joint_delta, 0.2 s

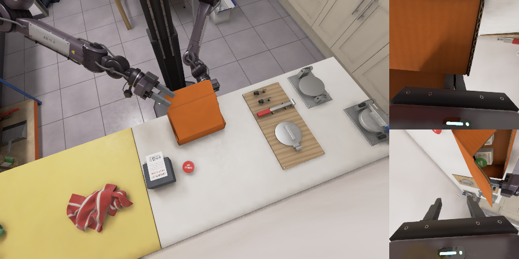R joints -2 61 -43 122 -5 -12 8, 432 -90 275, 61 64 -47, -78 39 -49, 58. L joints -10 4 -45 59 56 29 32, 435 109 109, 100 3 -1, -3 100 -2, 3. Torso joints 945. Base. Camera 797 -91 847, -35 8 -93, 34 94 -5

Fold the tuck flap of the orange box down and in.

R585451479484373461498500 L502504498502492494500499 B500500500
